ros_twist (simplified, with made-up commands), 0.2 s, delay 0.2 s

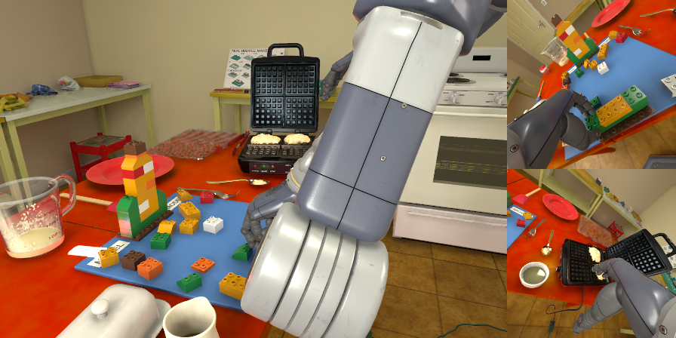R 417 -344 240, 0 0 -100, 100 0 0, 96, tips 15 -12 123, 21 106 124, 4 106 125, -13 107 122, -28 104 102. L 329 121 50, 0 0 -100, -94 -34 0, 25, tips 14 -27 124, 22 -67 125, 5 -67 125, -11 -43 56, -22 -42 51. Base. Camera -2 584 414, 58 -73 -35, -79 -62 -2

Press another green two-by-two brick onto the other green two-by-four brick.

right_twist: {linear: {x: 0.000, y: 0.000, z: 0.000}, angular: {x: 0.00, y: 0.00, z: 0.00}}
right_gripper: {position: 0.096}
right_thumb: {thumb_x: 0.000, thumb_y: 0.000, thumb_z: 0.000}
right_index: {index_x: 0.000, index_y: 0.000, index_z: 0.000}
right_middle: {middle_x: 0.000, middle_y: 0.000, middle_z: 0.000}
right_ring: {ring_x: 0.000, ring_y: 0.000, ring_z: 0.000}
right_little: {little_x: 0.000, little_y: 0.000, little_z: 0.000}
left_twist: {linear: {x: 0.001, y: 0.004, z: -0.004}, angular: {x: 0.03, y: -0.01, z: 0.01}}
left_gripper: {position: 0.010}
left_thumb: {thumb_x: 0.007, thumb_y: -0.004, thumb_z: -0.005}
left_index: {index_x: 0.000, index_y: 0.000, index_z: 0.000}
left_middle: {middle_x: 0.000, middle_y: 0.000, middle_z: 0.000}
left_ring: {ring_x: 0.000, ring_y: 0.000, ring_z: 0.000}
left_little: {little_x: 0.000, little_y: 0.000, little_z: 0.000}
cmd_vel: {linear: {x: 0.000, y: 0.000}, angular: {z: 0.00}}
